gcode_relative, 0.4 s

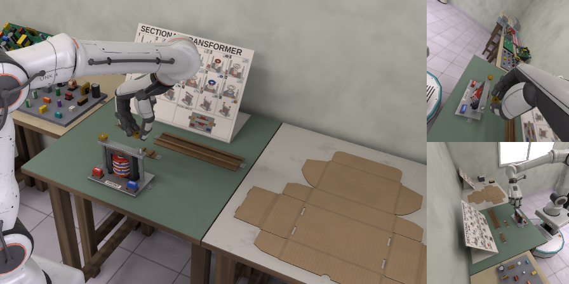R 504 -94 163, 2 0 -100, 32 95 1, 17, tips 21 45 176, 34 84 178, 9 83 178, -14 61 80, -31 60 72. Base. Camera -436 -604 899, 77 24 -58, 33 -94 5

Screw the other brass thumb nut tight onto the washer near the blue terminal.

G91 G1 X-18.8 Y-16.5 Z-2.0 A0.3 B0.0 C11.4 S2.0
